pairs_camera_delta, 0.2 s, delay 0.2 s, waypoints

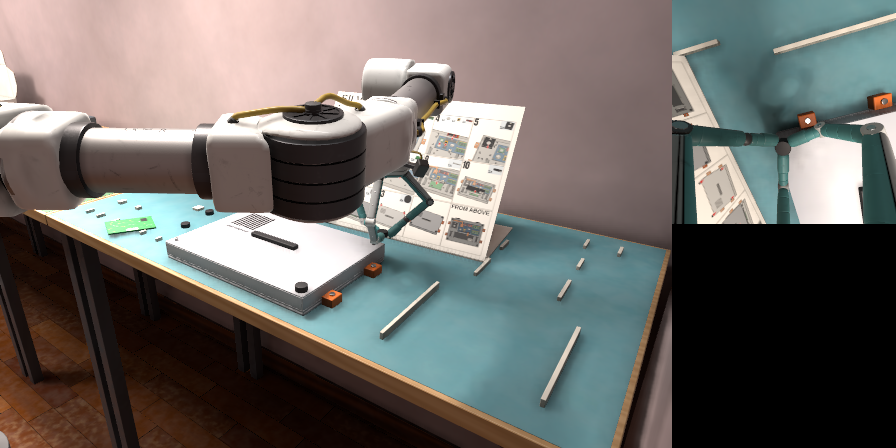R 84 44 889, 0 92 39, -99 6 -13, 13, tips 0 -14 166, 10 5 166, -13 6 166. Base. Camera 418, -1 -92 -39

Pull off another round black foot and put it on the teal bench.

position x=+59 y=+35 z=-36 rotation rx=+0.0 ry=+0.1 rz=-0.3 grip=-13 thumb thumb_x=+0 thumb_y=+4 thumb_z=-2 index index_x=-6 index_y=-2 index_z=-3 middle middle_x=+8 middle_y=-4 middle_z=-5 | base forward=+0 left=+0 turn_left=+0.0
